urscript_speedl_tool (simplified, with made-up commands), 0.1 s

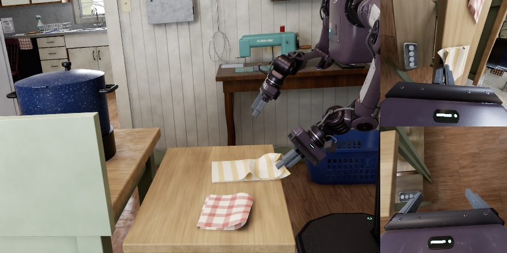R 227 430 1570, -56 83 6, 11 0 99, 110. L 233 485 1116, -77 64 2, -64 -77 2, 4. Camera 1224, -2 29 96, 100 8 0

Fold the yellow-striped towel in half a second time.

right: speedl(in_tool([0.000, 0.000, 0.000, 0.00, 0.00, 0.00]), a=5)
right: rq_move(0)
left: speedl(in_tool([0.004, -0.082, 0.000, 0.07, -0.13, 0.00]), a=5)
left: rq_move(163)
